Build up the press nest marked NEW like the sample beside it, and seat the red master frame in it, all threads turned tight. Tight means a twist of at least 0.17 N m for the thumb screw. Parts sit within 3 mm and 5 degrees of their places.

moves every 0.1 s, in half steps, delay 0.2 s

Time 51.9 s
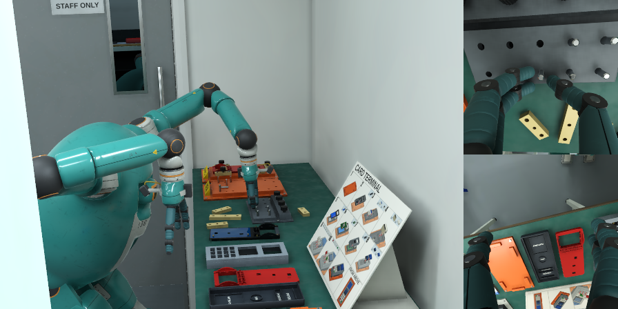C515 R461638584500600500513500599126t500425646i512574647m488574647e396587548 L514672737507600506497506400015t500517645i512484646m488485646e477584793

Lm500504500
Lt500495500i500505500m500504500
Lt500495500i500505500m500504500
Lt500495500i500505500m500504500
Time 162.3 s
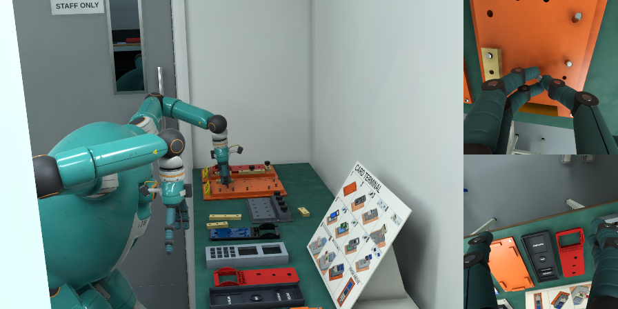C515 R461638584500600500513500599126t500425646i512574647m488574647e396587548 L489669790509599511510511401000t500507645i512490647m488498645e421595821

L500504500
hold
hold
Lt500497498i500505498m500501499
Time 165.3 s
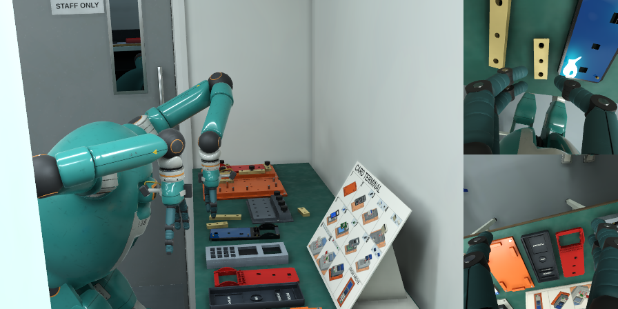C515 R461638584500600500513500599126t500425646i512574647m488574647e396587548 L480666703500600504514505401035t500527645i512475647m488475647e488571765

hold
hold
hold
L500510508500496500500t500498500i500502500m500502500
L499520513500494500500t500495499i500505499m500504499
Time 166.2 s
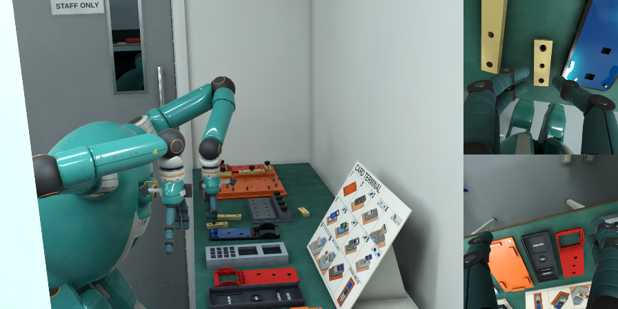C515 R461638584500600500513500599126t500425646i512574647m488574647e396587548 L479673704499600504517504401029t500524645i512478646m488477646e491577765

L500512500t500502501
L500504500t500501501
hold
hold
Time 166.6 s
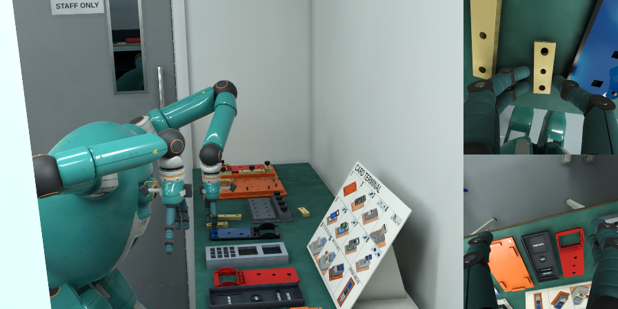C515 R461638584500600500513500599126t500425646i512574647m488574647e396587548 L479677705499600503517503402030t500524645i512477646m488477646e492578764

Lt500496500i500504500m500503500
Lt500495500m500504500
Li500504500
Lt500495500i500504500m500504500
Lt500495500i500504500m500504500
Lt500501500i500500501m500504500
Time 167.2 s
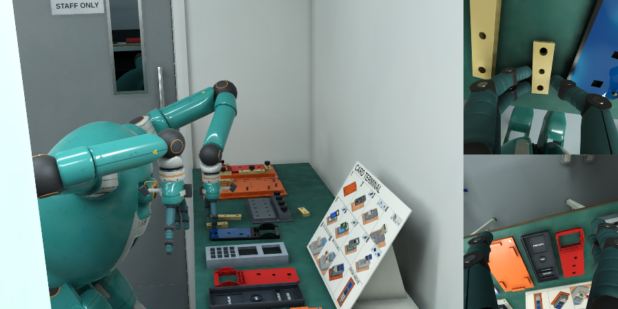C515 R461638584500600500513500599126t500425646i512574647m488574647e396587548 L479677705499600503517503402023t500520645i512480646m488480646e492578764

Lt500493497i500505498m500505498
Lt500479490i500516493m500515494
Lt500467482i500525488m500523489
Lt500466480i500527487m500525488
L500498500m500526488
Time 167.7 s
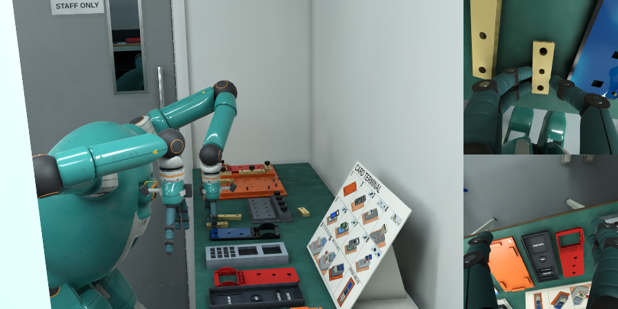C515 R461638584500600500513500599126t500425646i512574647m488574647e396587548 L479677705499600503517503402019t500519645i512482646m488482646e492578764

L500484500e492482502
L500466502501500498500t500468481
L501446506
L504436516
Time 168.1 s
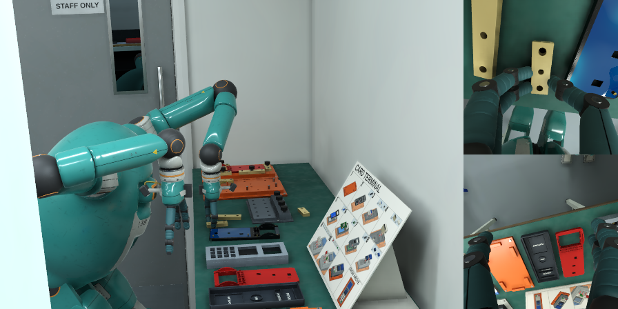C515 R461638584500600500513500599126t500425646i512574647m488574647e396587548 L479676705499600503517503402017t500517644i512483646m488482646e491577764

L506448542
L509470568502502500500
L511486590502504500500e444506597
L513496600e432514606
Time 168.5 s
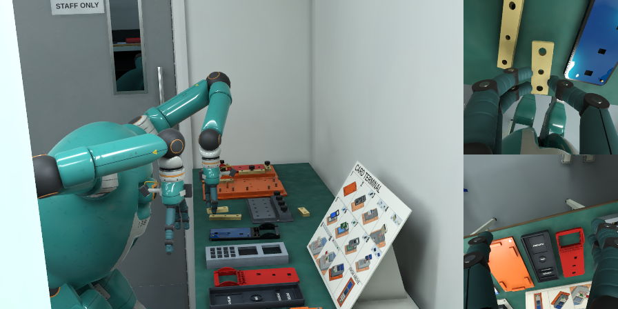C515 R461638584500600501513499599126t500425646i512574647m488574647e396587548 L480664709500600503517503402017t500517644i512483646m488482646e485571773

L513500606500502500500
L513500606502504500500
L513500606502504500500
L515500606502504500500
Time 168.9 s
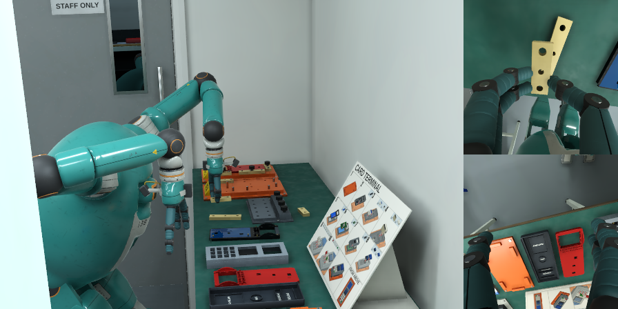C515 R461638584500600501513499599126t500425646i512574647m488574647e396587548 L483662729500600503515503401017t500517644i512483646m488482646e470575795

L513500606
L513498606502504500500
L513498606
L512500604502504500500
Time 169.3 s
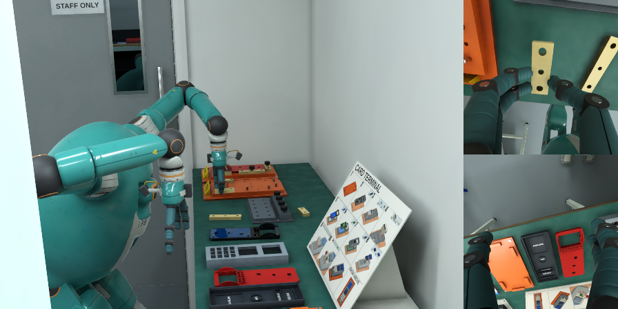C515 R461638584500600501513499599126t500425646i512574647m488574647e396587548 L485662752500600503512503401017t500517644i512483646m488482646e449585813

L512500602e429538520
L511498598502504500500e439534513
L511498584e456524507
L508500570502502500500e468518504
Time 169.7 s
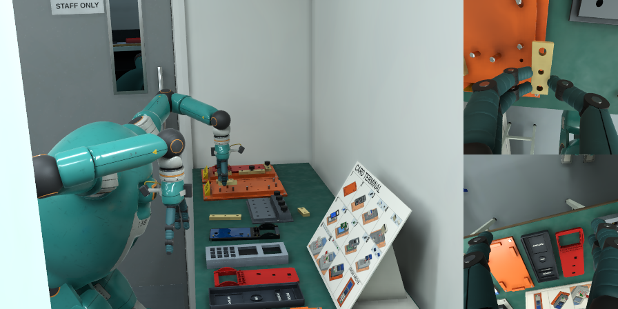C515 R461638584500600501513499599126t500425646i512574647m488574647e396587548 L488662775500600503510503401017t500517644i512483646m488482646e431593820

L506504546502502500500
L504506526
L501506512
L501502504t500469482
